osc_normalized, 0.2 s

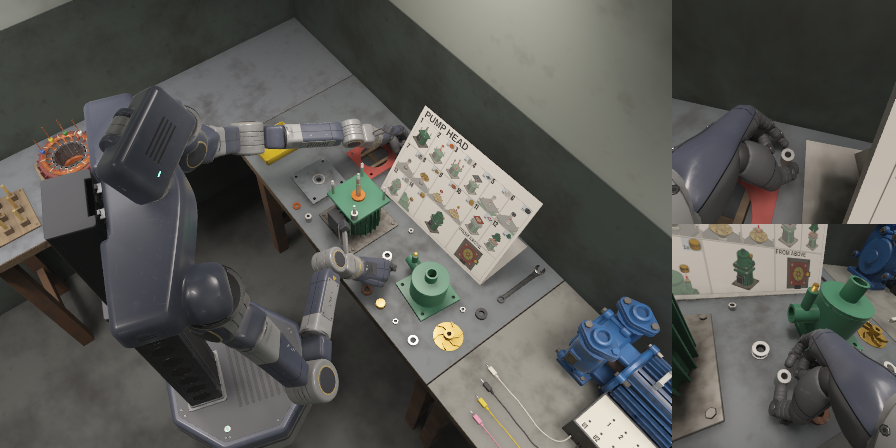R 482 -20 13, 14 31 -94, 92 -39 0, 14, tips 17 27 106, 17 67 108, 6 44 74, -10 40 66, -22 39 59. L 716 320 29, 48 -44 -76, -68 -74 0, 13, tips 15 -27 124, 15 -67 126, 6 -43 74, -10 -40 66, -22 -39 60. Base. Camera 198 -695 1466, 13 50 -86, 95 -31 -3

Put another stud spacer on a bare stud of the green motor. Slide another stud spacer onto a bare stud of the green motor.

[-0.003, -0.002, -0.038, 0.000, 0.000, 0.000, 0.80, 0.000, 0.000, 0.000, -0.004, -0.020, 0.000, 0.000, 0.000, 0.000, 0.000, 0.000, 0.000, 0.000, 0.000, 0.000, -0.001, 0.004, -0.036, 0.012, 0.004, -0.001, 0.86, -0.006, -0.013, 0.000, 0.000, 0.025, 0.001, 0.000, 0.000, 0.000, 0.000, 0.000, 0.000, 0.000, 0.000, 0.000, 0.000, 0.000, 0.000]
